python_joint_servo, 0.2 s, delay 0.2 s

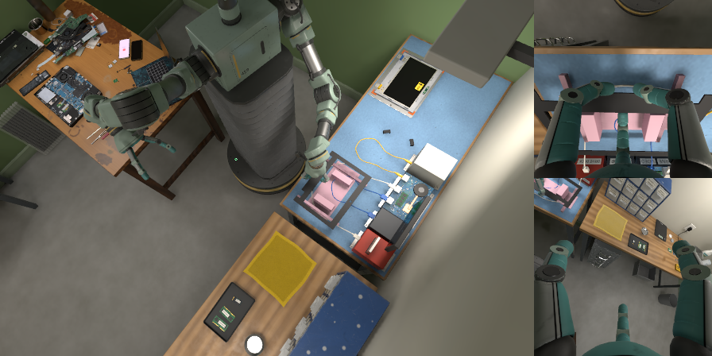R joints 140 29 72 134 27 132 49, 203 -515 452, 78 4 -63, 11 -99 8, 142, tips 0 -82 147, 71 41 147, -71 41 147. L joints 47 -1 -57 72 82 -125 51, 496 -34 61, 0 0 -100, -68 73 0, 42, tips 0 25 145, 21 -10 144, -34 -20 146. Torso joints 485. Base. Camera 800 -374 1379, -31 12 -94, 63 77 -11
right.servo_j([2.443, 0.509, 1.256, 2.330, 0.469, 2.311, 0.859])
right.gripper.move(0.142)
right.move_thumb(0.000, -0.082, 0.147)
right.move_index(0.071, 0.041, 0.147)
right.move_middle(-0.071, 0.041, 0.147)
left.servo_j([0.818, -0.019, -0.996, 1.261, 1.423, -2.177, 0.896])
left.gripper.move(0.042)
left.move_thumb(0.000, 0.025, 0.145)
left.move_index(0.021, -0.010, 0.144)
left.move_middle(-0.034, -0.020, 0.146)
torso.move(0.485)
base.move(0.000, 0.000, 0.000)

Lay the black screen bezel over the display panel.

left.servo_j([0.833, -0.015, -0.995, 1.287, 1.469, -2.223, 0.940])
left.gripper.move(0.028)
left.move_thumb(0.000, 0.022, 0.144)
left.move_index(0.015, -0.011, 0.143)
left.move_middle(-0.021, -0.011, 0.143)
